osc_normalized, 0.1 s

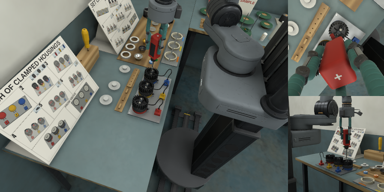R 365 -65 1026, 0 -1 -100, -24 -97 0, 47. Base. Camera 275 607 1521, 10 -62 -78, -96 -27 10

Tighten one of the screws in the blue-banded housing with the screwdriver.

[0.000, 0.000, 0.000, 0.000, 0.000, 0.000, 0.48, 0.000, 0.000, 0.000]
